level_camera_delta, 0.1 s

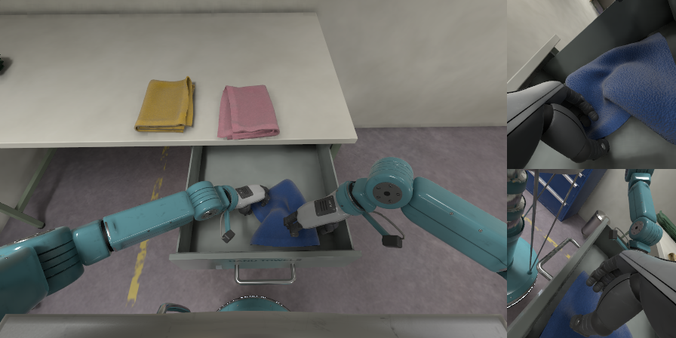R 132 541 178, 5 100 0, -100 5 0, 50, tips 15 14 124, 21 79 125, 4 80 125. L 6 655 287, 12 99 8, -81 14 -57, 32, tips 15 -24 124, 21 -71 125, 4 -72 125. Base. Head 0 57. Camera 1324, 0 84 54, 100 0 0

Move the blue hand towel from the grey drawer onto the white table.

R500500500500500500501t500500500i500500500m500500500 L502500501501500498495t500498500i500503500m500504501 B500500500
